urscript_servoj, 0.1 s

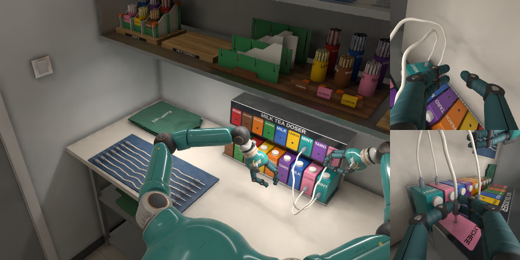R joints 110 67 -53 64 125 -81 -59, 652 -176 205, 14 73 -67, 1 67 74, 7, tips 0 -11 143, 12 12 145, -12 14 146. L joints 111 61 -58 106 100 -69 7, 522 6 130, 15 -54 -83, -38 74 -55, 20, tips 0 19 146, 12 -18 147, -12 -18 146. Torso joints 368. Base. Camera -504 -317 1060, 70 46 -55, 55 -84 0
servoj([1.9152, 1.1628, -0.9209, 1.1118, 2.1792, -1.4215, -1.0262]) # right
rq_move(242) # right
set_thumb([0.000, -0.011, 0.143]) # right
set_index([0.012, 0.012, 0.145]) # right
set_middle([-0.012, 0.014, 0.146]) # right
servoj([1.9397, 1.0575, -1.0184, 1.8474, 1.7475, -1.2067, 0.1275]) # left
rq_move(215) # left
set_thumb([0.000, 0.019, 0.146]) # left
set_index([0.012, -0.018, 0.147]) # left
set_middle([-0.012, -0.018, 0.146]) # left
set_torso([0.368])
set_base([0.000, 0.000, 0.0000])

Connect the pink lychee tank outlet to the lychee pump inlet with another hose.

servoj([1.9313, 1.1287, -0.9237, 1.0394, 2.1678, -1.4435, -1.0564]) # right
rq_move(255) # right
set_thumb([0.000, 0.021, 0.122]) # right
set_index([0.012, -0.015, 0.131]) # right
set_middle([-0.012, -0.016, 0.130]) # right
servoj([1.9391, 1.0573, -1.0186, 1.8461, 1.7476, -1.2066, 0.1263]) # left
set_base([0.000, 0.000, -0.0001])
